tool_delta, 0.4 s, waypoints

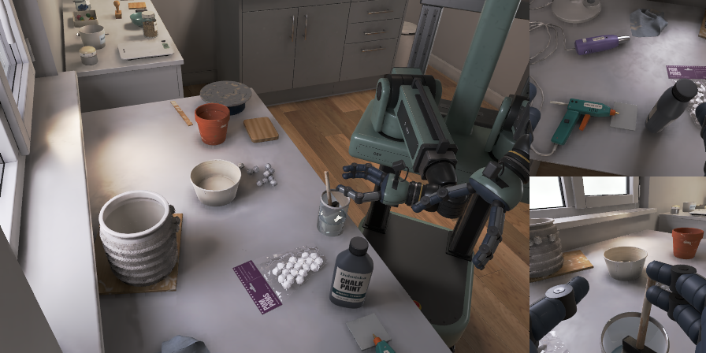R 220 666 830, -93 7 36, 36 -2 93, 47, tips 0 -33 146, 12 32 147, -12 32 147. L 349 556 554, -68 64 -36, -46 0 89, 126, tips 0 75 145, 12 -74 147, -12 -74 147. Camera 853, 2 62 78, 100 -3 0

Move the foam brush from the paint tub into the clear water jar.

R535484458506474501503t500499500i500501500m500502500 L500500500t500500500i500500499m500501500
